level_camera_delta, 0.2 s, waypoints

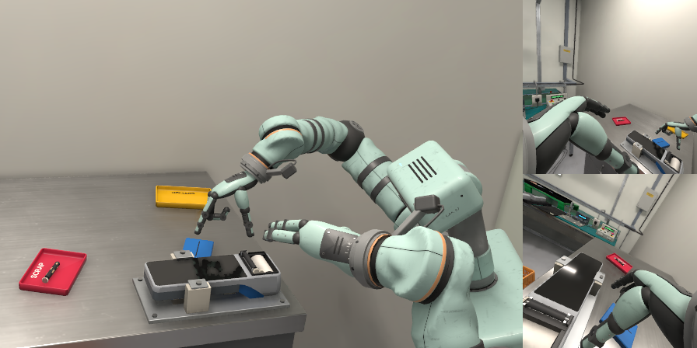R 9 644 1193, 3 95 -32, -98 -3 -18, 60, tips 13 -10 104, 13 88 104, 6 37 62. L 116 442 816, -8 54 84, 98 18 -2, 81, tips 13 10 103, 18 -89 104, 3 -89 105. Base. Camera 1641, 5 40 92, 99 -12 0

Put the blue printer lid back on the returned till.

R481510523485508497502t500499500i500500500m500500500 L500500500500500500500 B500500500
